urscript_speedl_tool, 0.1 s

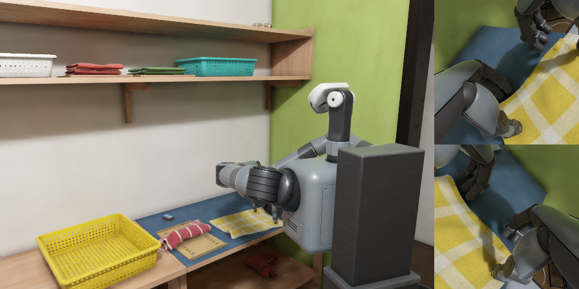R 286 640 1364, -1 100 -2, 69 2 72, 50, tips 17 14 124, 27 80 125, 6 80 124, -16 80 121. L 216 642 1480, -4 100 -1, -97 -4 -24, 50, tips 16 -13 124, 27 -80 125, 6 -80 125, -16 -80 121. Base. Camera 663, 0 20 98, 100 2 0

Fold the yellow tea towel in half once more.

speedl(in_tool([0.000, 0.006, 0.015, 0.00, 0.00, 0.00]), a=5) # right
rq_move(122) # right
set_thumb([0.000, 0.000, 0.000]) # right
set_index([0.000, 0.000, 0.000]) # right
set_middle([0.000, 0.000, 0.000]) # right
set_ring([0.000, 0.000, 0.000]) # right
speedl(in_tool([-0.002, 0.001, 0.015, 0.00, 0.00, 0.00]), a=5) # left
rq_move(122) # left
set_thumb([0.000, 0.000, 0.000]) # left
set_index([0.000, 0.000, 0.000]) # left
set_middle([0.000, 0.000, 0.000]) # left
set_ring([0.000, 0.000, 0.000]) # left
set_base([0.000, 0.000, 0.00])
